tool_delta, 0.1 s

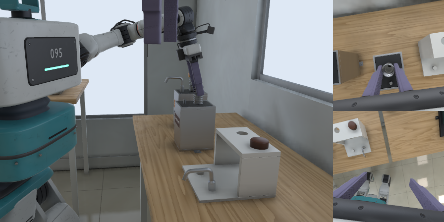R -6 2 506, 0 100 0, -20 0 -98, 128. L 116 193 1033, 25 97 4, 16 0 -99, 34. Base. Camera 1159, 0 25 97, 100 -2 0

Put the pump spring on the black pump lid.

R500500500 L500500500500500500536 B500500500
